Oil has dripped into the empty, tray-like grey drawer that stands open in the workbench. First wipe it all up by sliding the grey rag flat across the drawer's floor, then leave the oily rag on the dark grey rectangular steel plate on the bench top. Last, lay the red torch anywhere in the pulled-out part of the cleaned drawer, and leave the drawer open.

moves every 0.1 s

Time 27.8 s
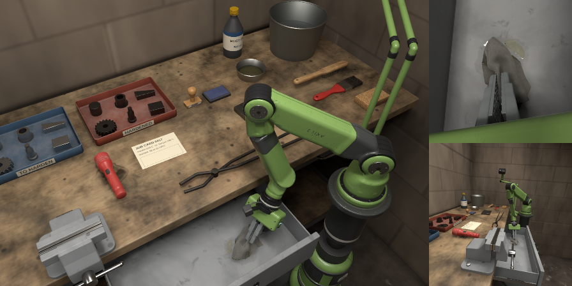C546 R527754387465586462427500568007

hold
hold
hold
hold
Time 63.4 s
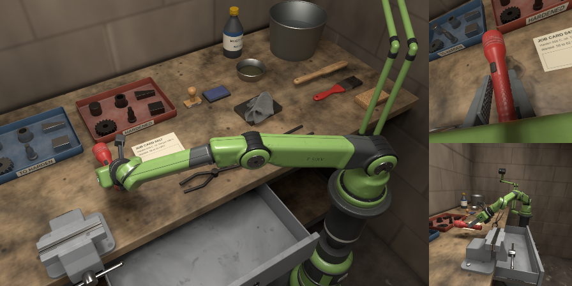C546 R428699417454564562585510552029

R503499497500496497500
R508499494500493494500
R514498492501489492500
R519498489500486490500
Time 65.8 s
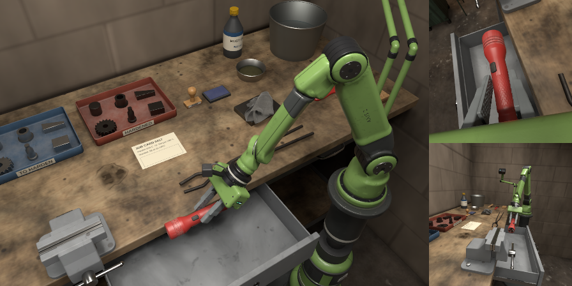C546 R493702376439572469453498588029

R531517486497486505500
R526525494496489504500
R521532501496493502500
R517536506497496502500
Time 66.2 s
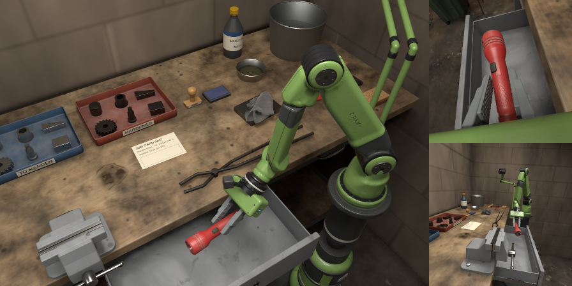C546 R504714374440567456441500581029

R515539509498498502500
R515539509498499502500
R515540509
R515541509500500501500
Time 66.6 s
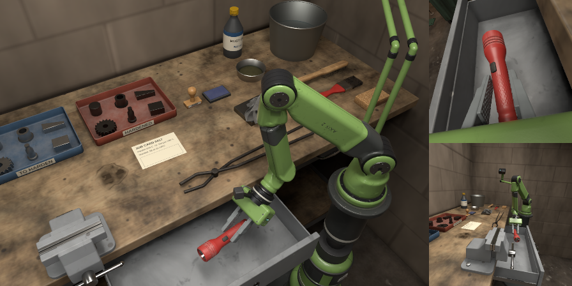C546 R510731378439565454440500580029

R514541509
R514539508
R510531507
R507523505
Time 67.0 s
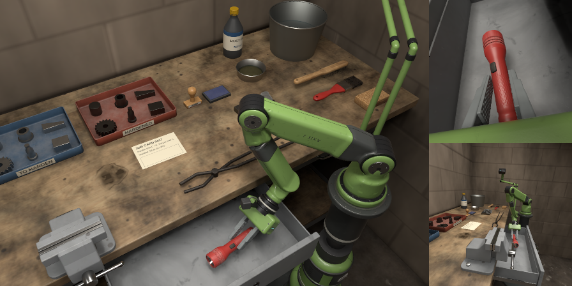C546 R515747381439565454440500580029

R504517502
R502512501
R502507501
R501503501
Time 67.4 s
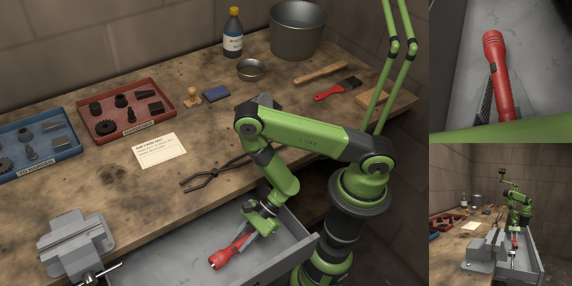C546 R516751381439565454440500580029

hold
hold
R500501500500500500525
hold
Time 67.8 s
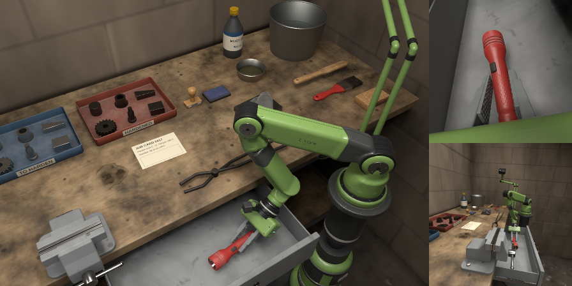C546 R516751381439564453440500580029

hold
hold
hold
hold
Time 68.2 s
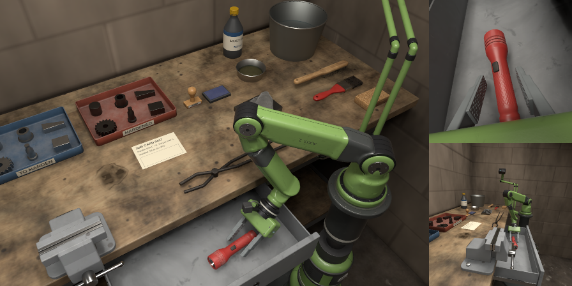C546 R516751381439564454440500580054

R500499500
R497493498
R494485496
R491475494
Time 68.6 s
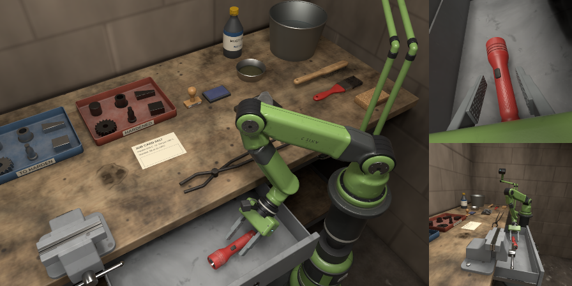C546 R514747380439564454440500580054

R488467493500500500504
R486462491499500500500
R485458490498500500510
R483453489497499501500
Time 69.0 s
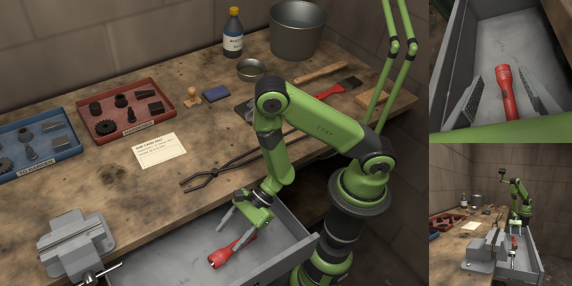C546 R508730376439563453440501580066

R482450489497499502508
R481448489498499503500
R481448489498500503506
R483452490499501503500
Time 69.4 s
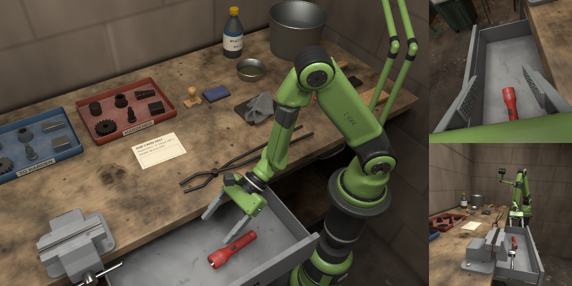C546 R500707372437560450439501579079

R485459491499501503500
R489471494499501503500
R495485497
R498495499
